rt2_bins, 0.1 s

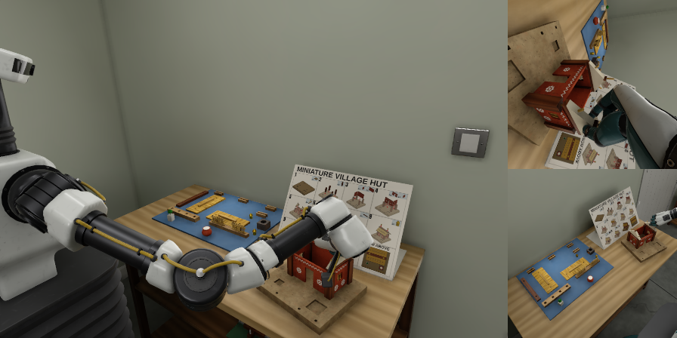R 530 -581 152, 69 -14 -71, 20 98 1, 3, tips 15 34 124, 16 58 126, 6 45 65, -10 42 58, -22 41 53. Base. Camera -193 -852 665, 75 57 -33, 59 -80 -5

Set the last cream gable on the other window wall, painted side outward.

0 128 128 126 128 128 128 254 128 128 128 128 128 128 128 128 128 128 128 128 128 128 128 128 128 128
